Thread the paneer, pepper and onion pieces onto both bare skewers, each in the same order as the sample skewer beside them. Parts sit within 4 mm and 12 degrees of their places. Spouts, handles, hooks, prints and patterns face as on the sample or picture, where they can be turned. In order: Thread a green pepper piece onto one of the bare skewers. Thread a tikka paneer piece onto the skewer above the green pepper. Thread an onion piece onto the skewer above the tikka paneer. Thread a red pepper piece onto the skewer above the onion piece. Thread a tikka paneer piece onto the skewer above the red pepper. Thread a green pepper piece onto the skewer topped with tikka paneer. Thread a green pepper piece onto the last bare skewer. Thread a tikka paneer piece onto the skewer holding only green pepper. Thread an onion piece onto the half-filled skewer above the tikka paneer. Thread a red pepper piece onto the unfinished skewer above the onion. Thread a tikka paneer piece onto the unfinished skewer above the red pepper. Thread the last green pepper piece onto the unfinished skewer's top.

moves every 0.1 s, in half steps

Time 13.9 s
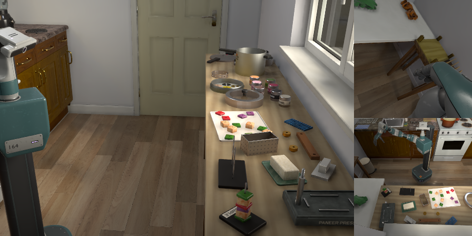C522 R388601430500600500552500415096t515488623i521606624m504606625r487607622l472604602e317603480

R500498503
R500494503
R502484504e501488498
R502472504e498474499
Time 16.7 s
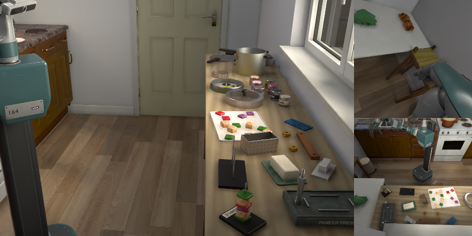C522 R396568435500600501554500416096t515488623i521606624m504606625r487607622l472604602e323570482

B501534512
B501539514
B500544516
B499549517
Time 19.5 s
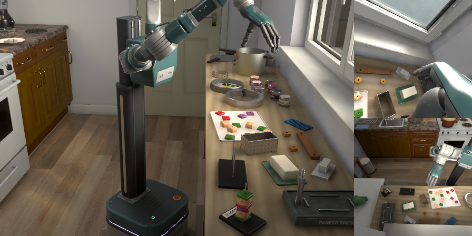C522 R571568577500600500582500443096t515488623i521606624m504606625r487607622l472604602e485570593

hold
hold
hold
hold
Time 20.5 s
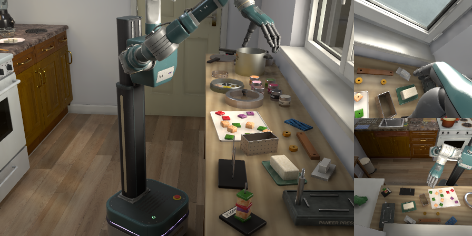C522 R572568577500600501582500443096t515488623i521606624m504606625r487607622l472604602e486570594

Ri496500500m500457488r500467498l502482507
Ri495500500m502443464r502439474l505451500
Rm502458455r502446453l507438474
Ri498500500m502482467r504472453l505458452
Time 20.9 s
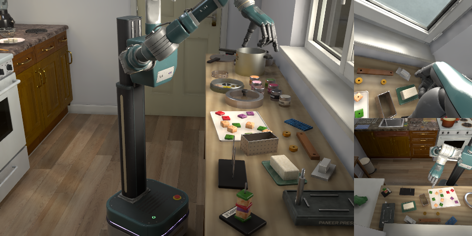C522 R572568577500600501582500443073t515488623i516604624m505548592r489546596l476552600e486570594

Rl503486463
Rm500498493l500502483
Rl500501496
R498506509500502500500t500505501i500495501m500500497r500501496l501500496
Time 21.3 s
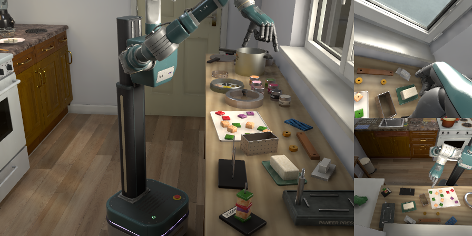C522 R572568577500600501582500443072t515488623i515606624m506543575r490539570l478539562e486570594

R496522515500508500500t500510502i500490502
R494542523501516498500t500512501i500488501
R491562534500524497500t500513500i500487500
R487582544501530496500t500510500i500489500
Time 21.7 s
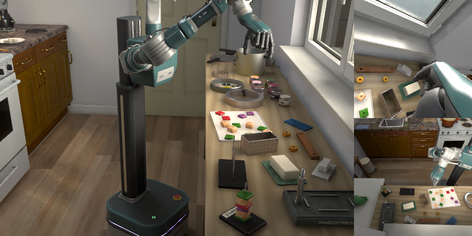C522 R571577582501600501575499434051t515501625i515591625m506543574r490540566l479539559e483575590

R486600553503536497500t500511500i500488500
R485610557503540497500t500503500i500499500e488542483
R485612560503540497500t500510500i500491500m500500499r500500499
R483610559504540495500t500499500i500498500m501500500r500499500e503536493
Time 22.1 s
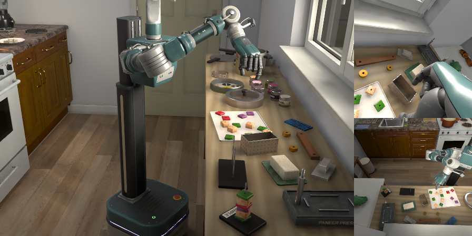C522 R568600593505600501554498416037t515511625i515582626m506543574r490540566l479539559e481585586

R485610557504542495500t500503500i500496500r500499500e508518499
R486602553503538497500t500502500r500500501e512502504
R488588547501532498500r500501500e515492507
R490568538503526500500t500505499i500493499m499500500e514484509
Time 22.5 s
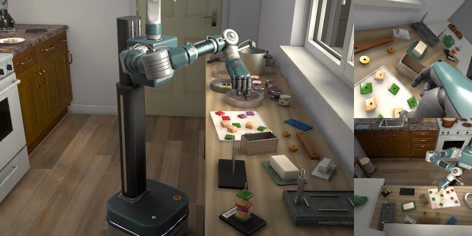C522 R565623604508600501528498404032t515514625i515578626m507543574r490540566l479539559e483586586

R491546526503520500500t501519497i502480496m499500497r500500497l500501498e511482509
R495528516501512498500t500501500i500501500m499500500r500500499l500500501e508488506
R498510509m500500501r500500501l500500501e503494503
R499502504t499491501
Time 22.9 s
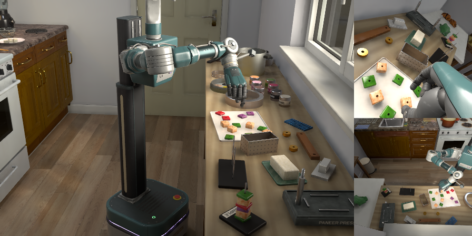C522 R564630608509600501518499402024t515520624i516574625m506543574r490540565l479539559e485583588

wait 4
R499498504
hold
hold
hold
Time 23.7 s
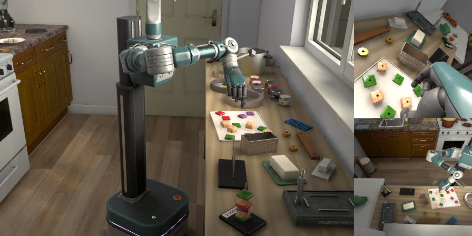C522 R564630608509600501519499402029t515516624i515577625m506543574r490540566l479539560e485583588

R499508507500504500500
R497522513500508500500
R498538519501512498500e516510505
R498548522501514498500e520498511
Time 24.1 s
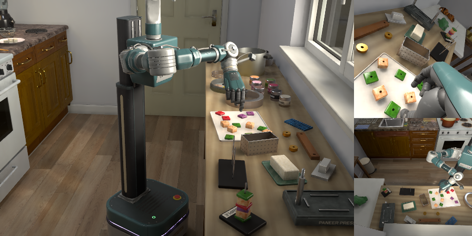C522 R563636610509600501512500401029t515516624i515577625m506543574r490540566l479539560e487585588

R497550523501516498500e522502510
R497544523500514497500e522514508
R496536517500510500500
R497526513
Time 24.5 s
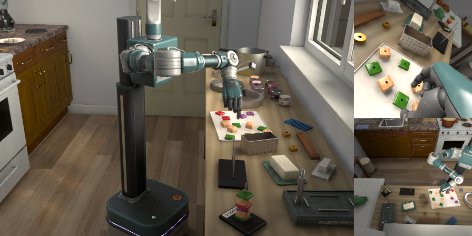C522 R563645614510599500503500400029t515516624i515577625m506543574r490540566l479539560e492587590

R499512507500502500500
hold
hold
R500508500498502499500
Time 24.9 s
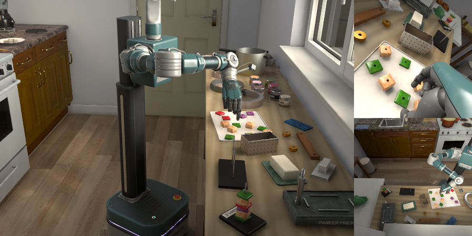C522 R563646614510599500502500400029t515516624i515577625m506543574r490540566l479539560e492588591

R503518497497504500500
R503530497
R502534501500502500500
R499528502
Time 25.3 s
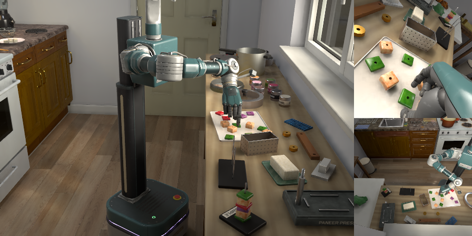C522 R563653614510599499500499400029t515516624i515577625m506543574r490540566l479539560e494591591

R499518502
R499508502
R499502504
hold
hold
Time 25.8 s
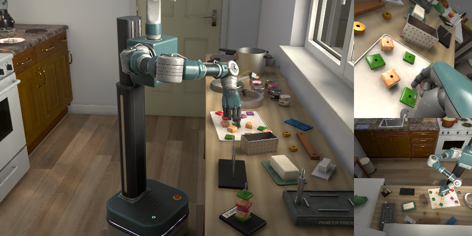C522 R563655613510599499500499400029t515516624i515577625m506543574r490540566l479539560e494592591

R500502503
R500504503
hold
hold
R499498502
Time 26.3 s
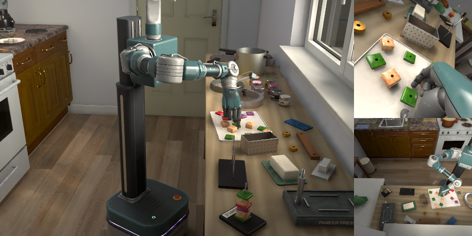C522 R563655613510599499500499400029t515516624i515577625m506543574r490540566l479539560e494593591

R496496502
R497498503
R499502502
hold
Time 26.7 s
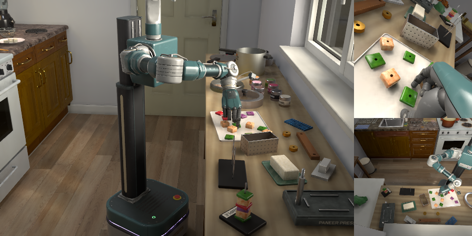C522 R563655613510599499500499400029t515516624i515577625m506543574r490540566l479539560e494593590

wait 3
Rt500504500i499498500
Rt500510500i499492500
Rt500513500i500488500
Rt500512500i500488500
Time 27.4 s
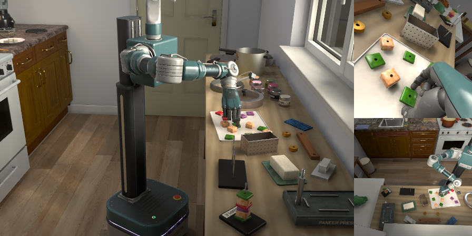C522 R563655613510599499500500400019t515523625i515570626m506543574r490540566l479539560e494593590

Rt500511500i501487500
Rt501503499i501496499r500500499
Rt501507497i501493497m500500497r500500497l500500498
Rt501510496i501491496l501500497
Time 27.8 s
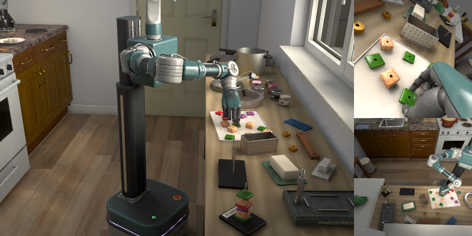C522 R563655613510599499500499400016t515524625i515567626m506543574r490540565l479539559e494593590

Rm500500497r500500497
Rt501512498i501490498m500500497r500500497l501501497
Rm500500497r500500497
hold
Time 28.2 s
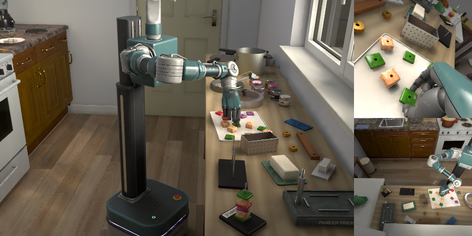C522 R563655613510599499500499400015t515526624i515567625m506543569r490540561l479540555e494593590

Ri502489498m500500497r500500497l500500498
R500498503
R500488503i502489497m500500497r500501497l500500498e499486502
R500474503
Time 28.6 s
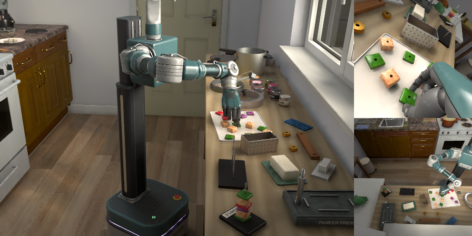C522 R563655613510599499500499400014t515526624i515567626m506544566r490540558l479540553e494592591

R499456504m500500497l500501498
R497440500m500501498r499501499
R496426486e480446502
R492422465500502500500e467438499
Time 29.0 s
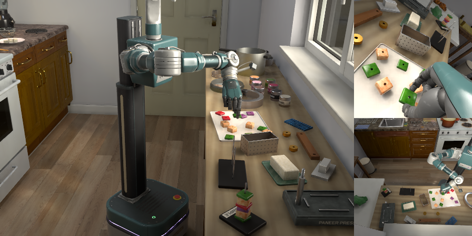C522 R563642612510599499500499400015t515525624i515566625m506544563r490541557l478541551e491584591

R485434433500504500500m500501499r500501499l500501500e447462486
R476454406500504500500e435490475
R473462390500504500500e431498474
R473464390500504500500e437500480
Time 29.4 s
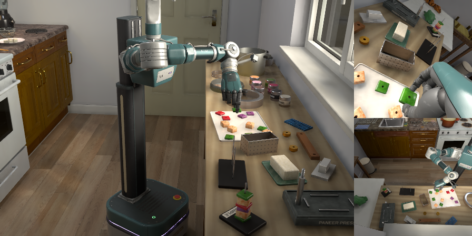C522 R558631593510599500497500400015t515525624i515566625m506545562r490542556l478542551e478579587

R475464392497504500500e446502484
R475464392497504500500e449502487
R473464390500504500500e456502490
R473464390500504500500e462504493
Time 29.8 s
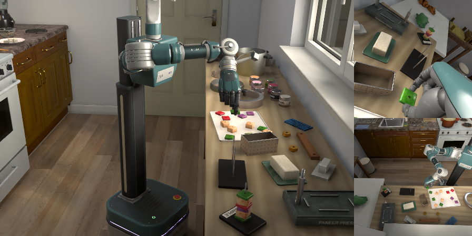C522 R553623568510600500494500400015t515525624i515566625m506545562r490542556l478542551e467579584

R473462390498506499500e473502496
R475464395e481508495
R475472400498504499500
R478484410
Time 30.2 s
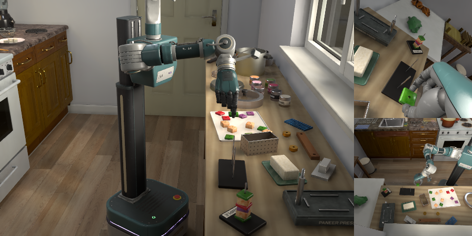C522 R547616544510599500491501400015t515525624i515566625m506545562r490542556l478542551e462580583

R482494426497502500500
R484500443497504500500
R489504460
R492506475
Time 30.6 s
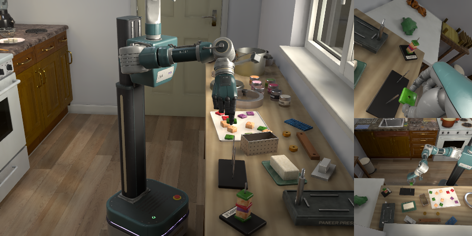C522 R543616530510599499489500401015t515525624i515566625m506545562r490542556l478542551e463582582

R498504490
hold
R499498504
hold
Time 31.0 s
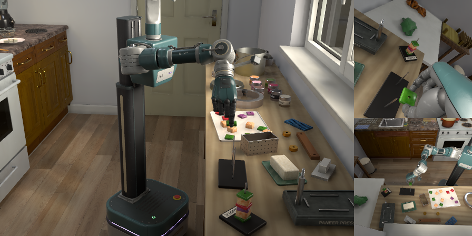C522 R543617529510599499489500401015t515525624i515566625m506545562r490542556l478542551e463582582

hold
hold
R509508502
R516518500
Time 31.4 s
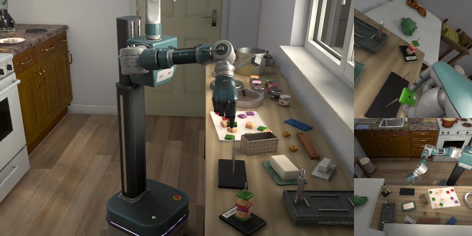C522 R544618528510599499489500401015t515525624i515566625m506545562r490542556l478542551e463582582

R516526500
R512526502
R506520502
R500516503
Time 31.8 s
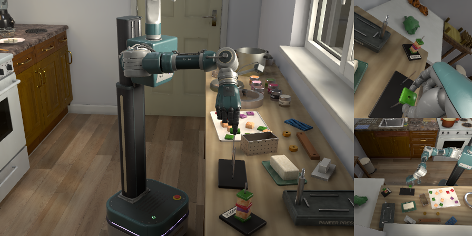C522 R546624528510599499489500401015t515525624i515566625m506545562r490542556l478542551e466585582

R500512503
R500508503e502498501
R499506504
R499504504
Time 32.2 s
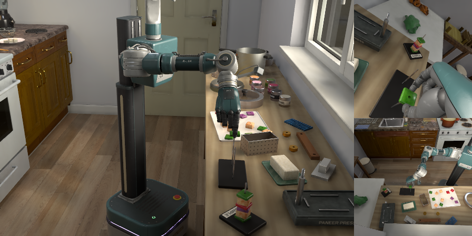C522 R546626528510599499489500401015t515525624i515566625m506545562r490542556l478542551e465585582

R499506502
R500506503
hold
hold
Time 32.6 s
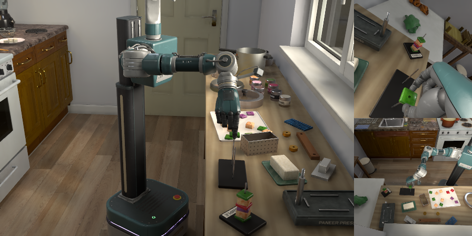C522 R546627528510599498489500401015t515526624i515566625m506545562r490542556l478542551e465585582

R500506503
R499508504
hold
hold
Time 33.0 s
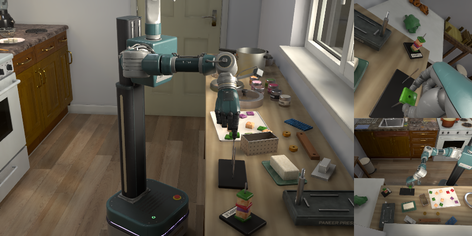C522 R546627528510599498489499401015t515526624i515567625m506545562r490542556l478542551e465585582

hold
R500504503t501505499i500495499
Rt501500500i500499500
R500500503t500499500i500501500
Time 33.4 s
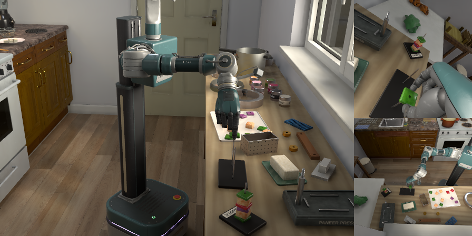C522 R546627528510599498489500401017t515525624i515568625m506545562r490542556l478542551e465585582

R499496504t500499500i501501500
R499490504t500498500i501502500
R499482504t500498500i500502500
R500476503t500498500i500502500
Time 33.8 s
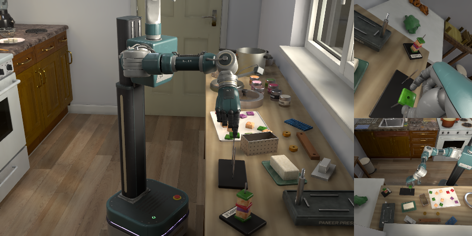C522 R546625528510599499489500401020t515522625i515570626m506545562r490542556l478542551e465585582

R499480504t500499500m500499503r500499502l500499502
R499488504m500498507r500499504l501498503
Rm500498507r500499503l501498506
Rm500499507r500499506l500500504
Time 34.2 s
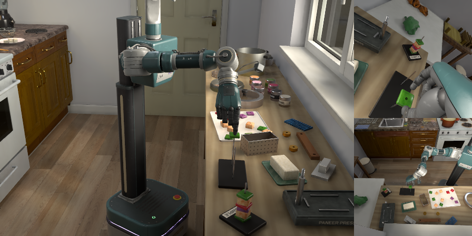C522 R546623528510599499489500401020t515522624i516571626m506543569r490541560l479540556e466584582

Rm500500505l500500503
Rt500503500i499497500m500501504r500499505l501499503
R497500503499496494500t500509500i499491500r500500503
R497500503499496489500t500502500i500497500
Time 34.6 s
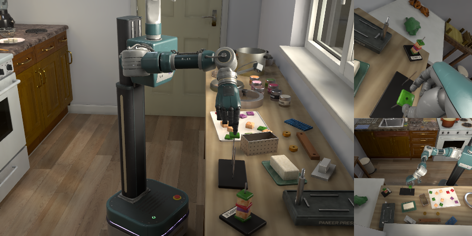C522 R546623528513599499490500400013t515527625i515566626m506544574r490540566l479539559e465584582

R495498503498498483500t501507498i501493498m500500499r500500499l500500499
R495498503498498480500t500504500i501495500m499500500r500500501l500500501
R495500503498500483500t500503500i500496500r500500501l500500501
R497500503500500487500t500502501i500497501m500500501r500500501
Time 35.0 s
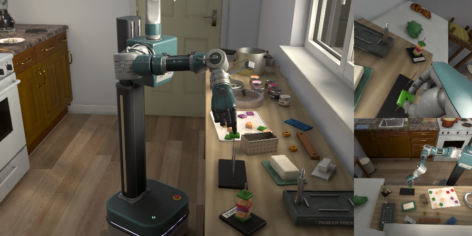C522 R546623528525597497491500400007t515531624i516561625m506544574r490540567l479539560e457587580

Rt500499500i500499500
R499498504500500497500t500505499i500494499m500500499r500500499l500500499
Rt500502500i500499500m500500499
Rt500503499i500497499
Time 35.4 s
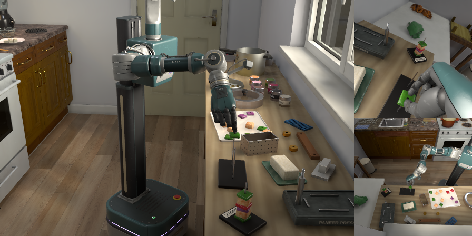C522 R546623528528596498491500400002t515534624i516558625m506544573r490540566l478539559e456587580

Rt500500501i500502500m500500501
R500502503
R500506503
R500510503
R499514502
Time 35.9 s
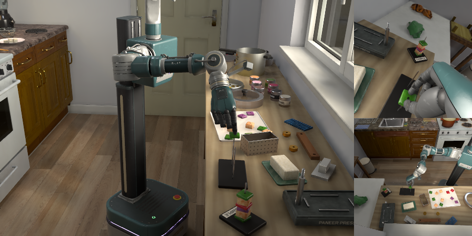C522 R546624528528596498491500400003t515533625i516559625m506544575r490540566l478539559e456588580

R497522503
R500532503
R500534503i499502501
R500530503t499500499e501506498
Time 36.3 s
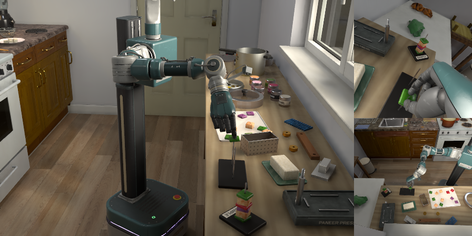C522 R546629528528596497491500400002t515534625i516558625m506544575r490540566l478539559e456590580

Ri499503501
hold
hold
R499506504i499503501
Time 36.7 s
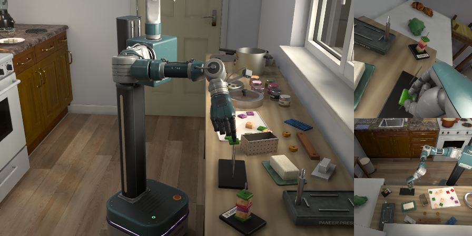C522 R546630528528596497491500400002t515534624i516559625m506544575r490540566l478539559e455590580

Ri499504501
R500506503t500499501
R500508503
R500522503
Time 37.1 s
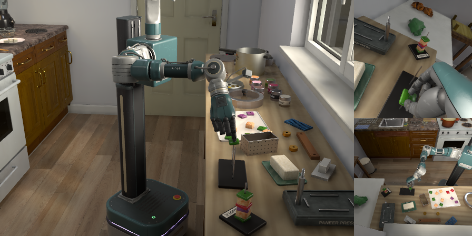C522 R546630528528596497491500400003t515534624i516560626m506544575r490540566l478539559e455590580

R500538503
R499550504
R499556504
R499558504
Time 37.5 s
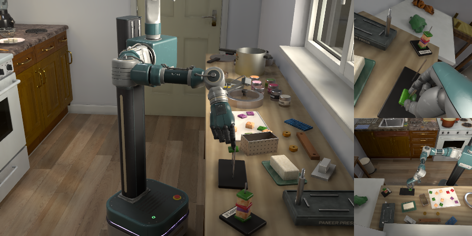C522 R546639528528596497491500400003t515534624i515560626m506544575r490540566l478539559e455593579

R499558504t500498500
R497554503i500502500e504514498
R500548503e503510500
R500536503
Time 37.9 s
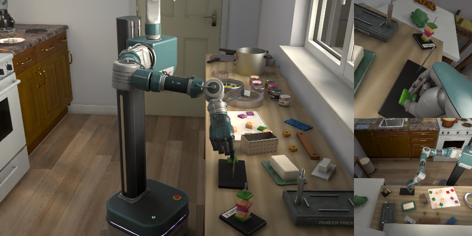C522 R546648528528596497491500400003t515534624i516560625m506544575r490540566l478539559e456596579

R502526504
R502518504i499502500
R502514504
R502510504i500501500
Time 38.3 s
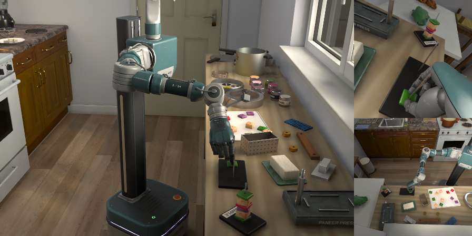C522 R546651528528596497491500400003t515534624i515561625m506544575r490540566l478539559e456597579

Rt501500500i500499500m500500499
Rm500500498r500500499
Rl501500499
R502510504
R500512503
R500514503
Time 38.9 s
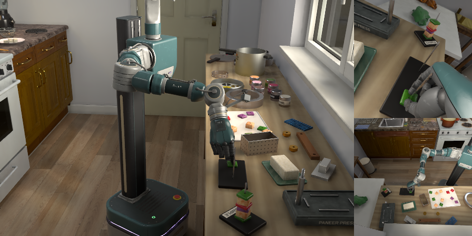C522 R547651528528596497491500400002t516534624i516559625m506544573r490540565l479539558e456597579

hold
hold
R497506503t500498500i500502500
R496494505t499491501i499509501
R496472505t499484501i499516501m500500501r500500501l500500501
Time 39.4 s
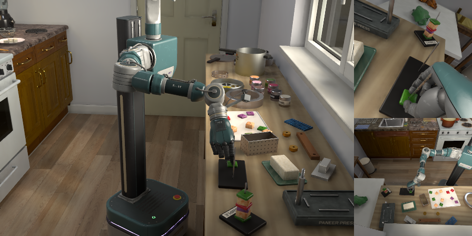C522 R547651528527596498491500400010t515529624i515565626m506544573r490540565l479539558e456597579

R498446506t499484500i499516500
R498418506t500490500m500500501
R501400506t500495500e503462505
R504388514499504502500
